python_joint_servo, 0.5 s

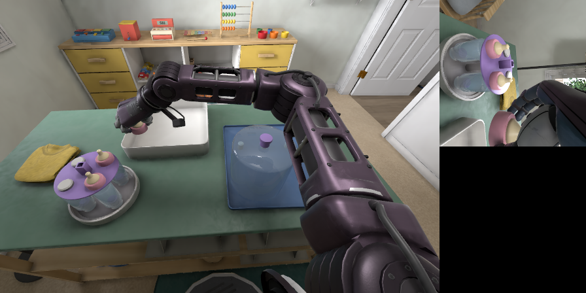R joints 94 32 -88 97 85 -45 -39, 567 27 218, 58 5 -81, -9 100 0, 40, tips 13 13 105, 17 65 105, 3 65 106, -11 59 102, -23 60 91. Torso joints 588. Base. Head -24 47. Camera 124 -34 544, 62 -27 -73, -40 -92 0
arm.servo_j([1.633, 0.555, -1.534, 1.688, 1.481, -0.778, -0.680])
arm.gripper.move(0.040)
arm.move_thumb(0.013, 0.013, 0.105)
arm.move_index(0.017, 0.065, 0.105)
arm.move_middle(0.003, 0.065, 0.106)
arm.move_ring(-0.011, 0.059, 0.102)
arm.move_little(-0.023, 0.060, 0.091)
torso.move(0.588)
base.move(0.000, 0.000, 0.000)
head.move(-0.413, 0.822)

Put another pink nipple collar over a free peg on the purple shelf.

arm.servo_j([1.658, 0.255, -1.548, 1.581, 1.442, -0.767, -0.591])
arm.gripper.move(0.025)
arm.move_thumb(0.013, 0.023, 0.103)
arm.move_index(0.017, 0.058, 0.105)
arm.move_middle(0.003, 0.062, 0.104)
arm.move_ring(-0.011, 0.060, 0.102)
torso.move(0.589)
